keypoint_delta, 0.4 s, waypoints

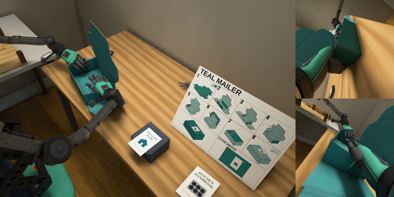R -254 836 810, -34 88 32, -41 -45 79, 29, tips 56 104 74, 26 143 96, 4 153 102, -17 142 101, -40 123 85. L -369 827 1000, 56 82 5, -58 35 74, 6, tips 9 -44 123, 21 -62 123, 4 -67 124, -13 -71 122, -29 -82 108. Base. Camera 848, 0 73 69, 100 0 0

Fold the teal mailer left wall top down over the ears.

R502503502499501495496497502t500500500i500500500m500500500r499503496l500499501 L500520498506497491499501500t508484494i500502499m501500500r500503500l501502501 B500500500
